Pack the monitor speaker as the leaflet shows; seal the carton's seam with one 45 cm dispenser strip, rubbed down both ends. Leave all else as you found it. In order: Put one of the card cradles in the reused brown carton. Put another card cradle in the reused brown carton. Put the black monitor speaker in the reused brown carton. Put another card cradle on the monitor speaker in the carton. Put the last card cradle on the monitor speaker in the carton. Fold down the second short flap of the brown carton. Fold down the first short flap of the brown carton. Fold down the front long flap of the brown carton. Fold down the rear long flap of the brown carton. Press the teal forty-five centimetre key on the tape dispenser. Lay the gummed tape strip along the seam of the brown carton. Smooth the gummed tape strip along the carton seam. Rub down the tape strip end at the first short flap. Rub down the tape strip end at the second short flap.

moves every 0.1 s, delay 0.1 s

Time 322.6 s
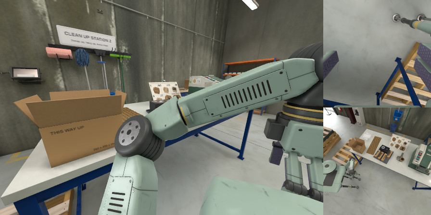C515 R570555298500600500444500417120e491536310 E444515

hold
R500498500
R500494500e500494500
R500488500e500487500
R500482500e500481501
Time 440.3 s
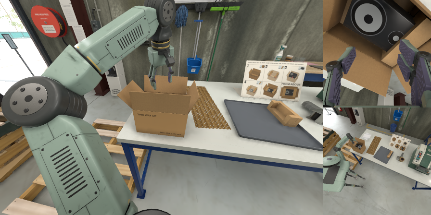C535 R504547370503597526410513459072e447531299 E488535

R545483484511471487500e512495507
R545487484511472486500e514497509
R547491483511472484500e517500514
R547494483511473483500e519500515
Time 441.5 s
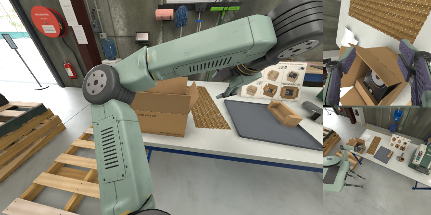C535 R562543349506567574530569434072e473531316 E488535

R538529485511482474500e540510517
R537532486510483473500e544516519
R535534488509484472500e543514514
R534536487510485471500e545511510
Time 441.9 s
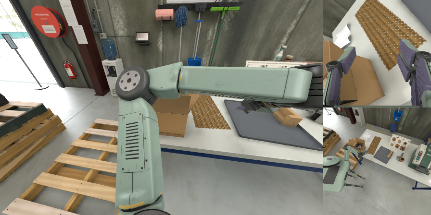C535 R576553343507554584564562455072e490534322 E488535

R532537487510486470500e546515509
R531539488510488470500e548518507
R527538490509490471500e543512501
R524535490509492473500e540501494
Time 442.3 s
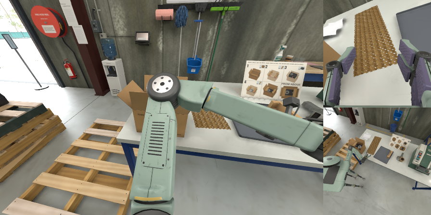C535 R590568338508539592592534478072e509539326 E488535

R517525493506494480500e530496491
R511517496504496487500e521496492
R505508499501498494500e509498496
hold
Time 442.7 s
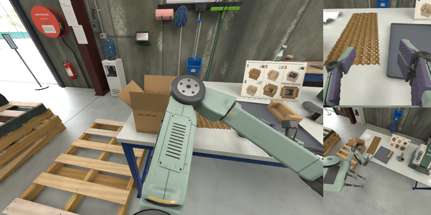C535 R599581335508524597600502492072e522539323 E488535

hold
hold
B500498499
B500493497
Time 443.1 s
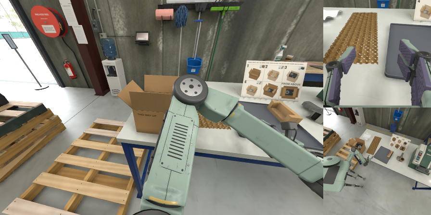C535 R600581335508524597600500492072e523539322 E488535

B500486494
B500478490
B500472487
B500466485
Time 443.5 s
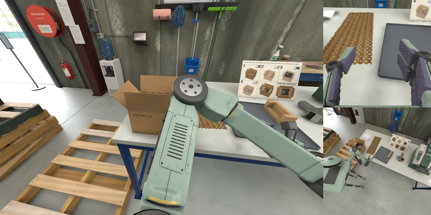C535 R600581335508524597600500492072e523539323 E488535

B500462484
B500459482
B501458482
B501459482
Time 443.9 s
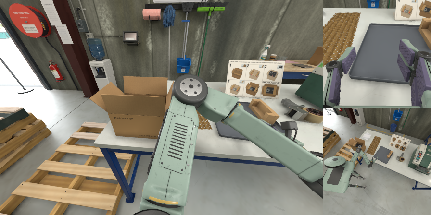C535 R600581335508524597600500492072e523539322 E488535

B500460482
B500464484
B500468486
B500474489
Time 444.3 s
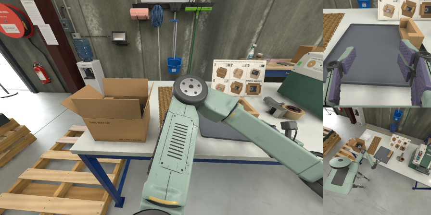C535 R600582335508524597600501492072e523539322 E488535

B500481491
B500489494
B502495498
B508493500
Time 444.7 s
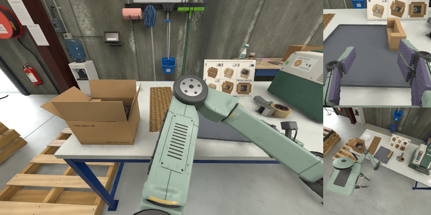C535 R600582335507524597600501492072e522539322 E488535

B519486499
B532476498
B542469497
B548464497
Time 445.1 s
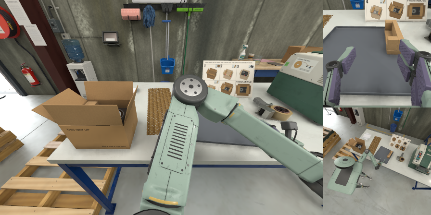C535 R600581335508524597600500492072e523539323 E488535

B550462497
B548464497
B543468497
B534475498
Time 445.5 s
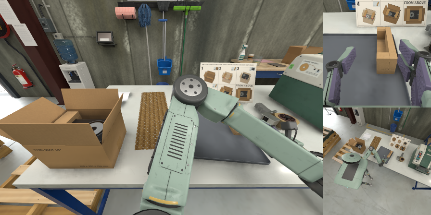C535 R600581335508524597600500492072e523539322 E488535

B524482499
hold
hold
hold
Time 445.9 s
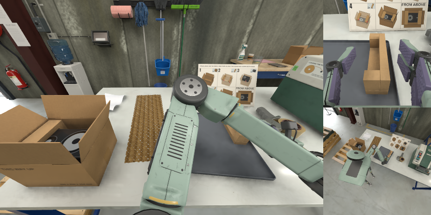C535 R599582335507525597600501492072e522539322 E488535

hold
hold
hold
hold
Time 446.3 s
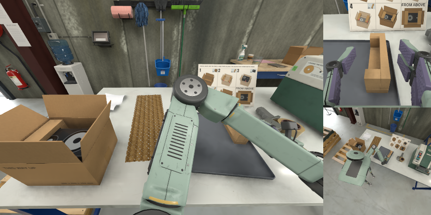C535 R600582335508524597600500492072e523539322 E488535

hold
hold
R500506500
R500513499
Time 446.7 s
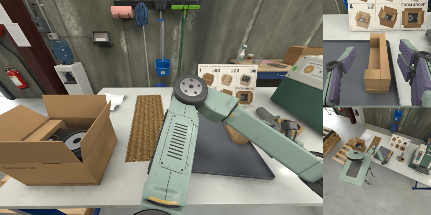C535 R600581335508524597600500492072e523539322 E488535

R501520500
R501523501
R500525503
R500524503
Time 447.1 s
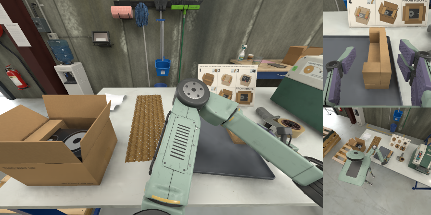C535 R600588335507524597600500492072e525543324 E488535

R500524503
R501523503
R501519503
R500516502
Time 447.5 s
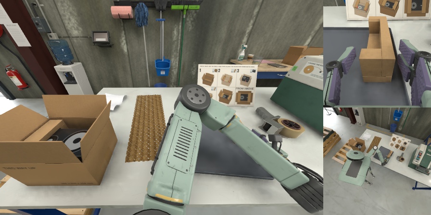C535 R600598336508524597600500492072e528548325 E488535

R499509501
hold
hold
R500500500500501500468
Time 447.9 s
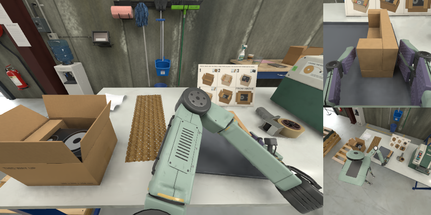C535 R600602337508524597600500492072e529551326 E488535

hold
R500500500500500500500
hold
hold
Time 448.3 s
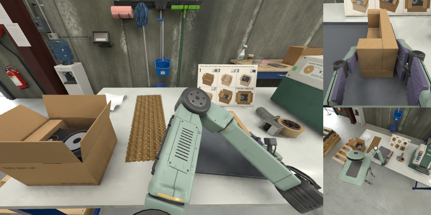C535 R600602337508524597600500491059e528550326 E488535

hold
hold
hold
R500494500498500500500
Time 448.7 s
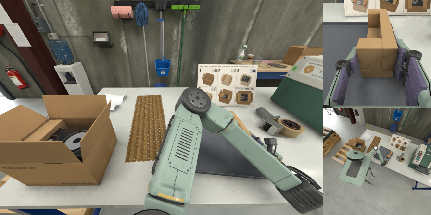C535 R600602337508524597600500492053e528550326 E488535

R499487500495500500500
R498475501490500501500
R497466501484500501500e472480499
R497460503479500502500
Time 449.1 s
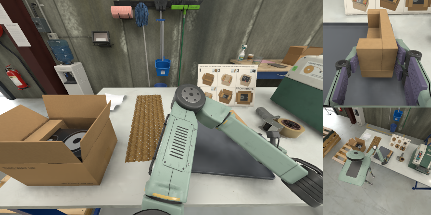C535 R599596337508534594600501492053e524548326 E488535

R496459504475500502500
R496460506472500502500
R495462508471501502500
R495465510470502503500
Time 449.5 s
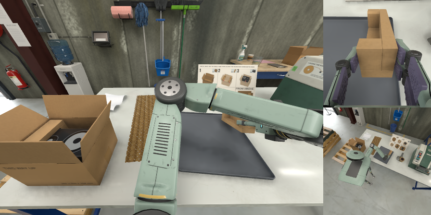C535 R598579339506566575600500491053e511542327 E488535

R495470512470503503500
R495477513471504504500e503509504
R496481514471505504500
R496486515471505505500
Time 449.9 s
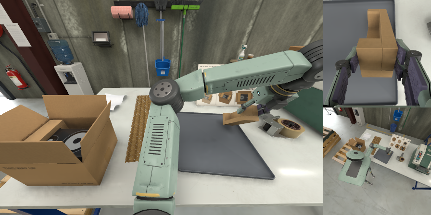C535 R596568344505592539599500486053e508544328 E488535

R497490516472505505500e520497495
R498497516472505506500e524489490
R499502516473505506500e528479483
R500506513478504505500e527479482
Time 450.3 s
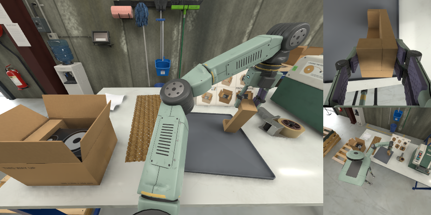C535 R595564350499600497598501478053e517544326 E488535

R500507510485502503500e522484484
R499509507491501502500e514493491
R499509505495501501519e507499496
R500506502
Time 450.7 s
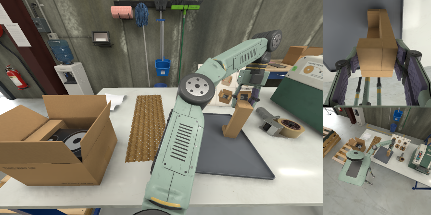C535 R594567353494597478597500475053e526538321 E488535

hold
hold
hold
hold
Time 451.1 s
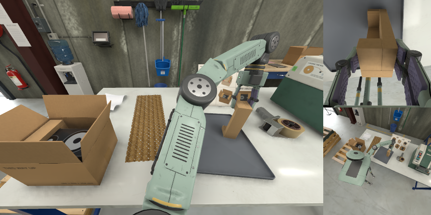C535 R594568354494597476597500474053e527538320 E488535

R500502500
hold
hold
hold
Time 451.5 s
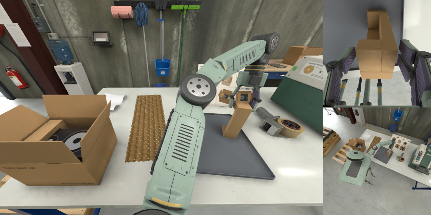C535 R594569354493597476597500474072e527538320 E488535

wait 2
R499503498510500497500
R498506495521500495500e453486504
R497508491529500493500e443490506
R498508489532500491500e446499507
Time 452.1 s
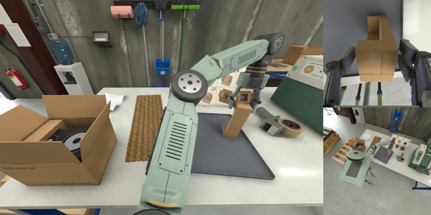C535 R594570353496599490597501474072e518534321 E488535

R498509490533500490500e454506508
R497508490533501490500e464514510
R497509490533501491500e475521512
R498509491533500491500e485524512
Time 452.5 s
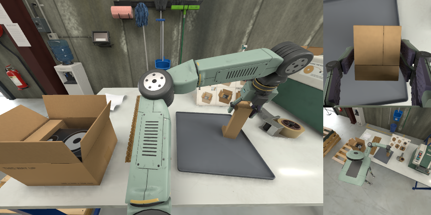C535 R593574349509593536597500475072e499536324 E488535

R499510492533500491500e492523511
R499510493532500492500e498516508
R498511494533500492500e502506503
R498511494532500492500
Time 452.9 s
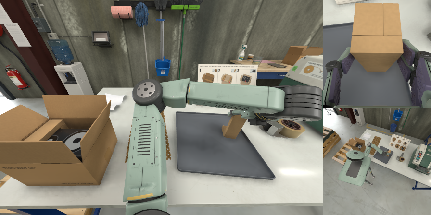C535 R592578346519565573597500475072e495545329 E488535

R498510494532500492500
R499510494531500492500
R499510494528500493500
R499508494524500494467
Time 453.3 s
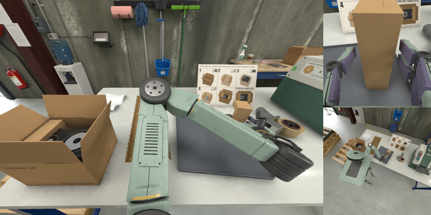C535 R591582343525524594597500475072e500543328 E488535

R499504496515500496500
hold
hold
hold
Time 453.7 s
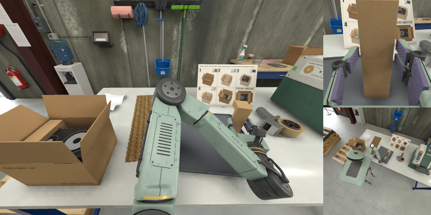C535 R591584341526500597597500474057e508543328 E488535

hold
hold
hold
R501496500
